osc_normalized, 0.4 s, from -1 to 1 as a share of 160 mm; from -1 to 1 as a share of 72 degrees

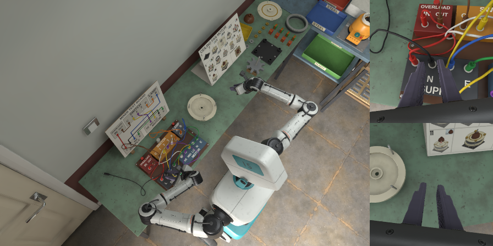R 434 -533 191, 48 -13 -87, -26 -97 0, 20. L 402 129 77, 58 16 -80, 26 -97 0, 23. Base. Camera 137 431 1825, 21 -33 -92, -77 -63 5

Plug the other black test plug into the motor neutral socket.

[0.000, 0.000, 0.000, 0.000, 0.000, 0.000, 0.68, -0.022, 0.045, 0.440, 0.036, 0.231, -0.164, 0.64, 0.000, 0.000, 0.000]
